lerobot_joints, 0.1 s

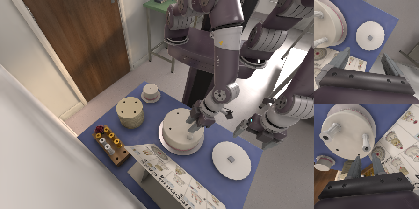R joints -42 50 4 92 -28 41 123, 432 58 215, 16 -26 -95, 85 53 0, 34. L joints 15 22 25 108 0 25 -15, 399 279 246, 0 0 -100, 0 100 0, 94. Torso joints 765. Base. Camera 760 67 765, -53 -28 -80, -47 88 0
{"right_j1.pos": -42.3, "right_j2.pos": 50.4, "right_j3.pos": 3.7, "right_j4.pos": 92.0, "right_j5.pos": -28.0, "right_j6.pos": 40.5, "right_j7.pos": 123.0, "right_grip.pos": 36, "left_j1.pos": 14.7, "left_j2.pos": 22.1, "left_j3.pos": 24.5, "left_j4.pos": 107.6, "left_j5.pos": -0.1, "left_j6.pos": 25.4, "left_j7.pos": -14.6, "left_grip.pos": 100, "t1.pos": 764.7, "forward.pos": 0.0, "left.pos": 0.0, "turn_left.pos": 0.0}

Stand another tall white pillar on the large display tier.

{"right_j1.pos": -38.0, "right_j2.pos": 45.4, "right_j3.pos": 6.1, "right_j4.pos": 98.3, "right_j5.pos": -34.7, "right_j6.pos": 34.2, "right_j7.pos": 118.0, "right_grip.pos": 36, "left_j1.pos": 14.6, "left_j2.pos": 22.2, "left_j3.pos": 24.5, "left_j4.pos": 107.5, "left_j5.pos": -0.1, "left_j6.pos": 25.5, "left_j7.pos": -14.5, "left_grip.pos": 100, "t1.pos": 764.6, "forward.pos": -0.1, "left.pos": 0.0, "turn_left.pos": 0.0}
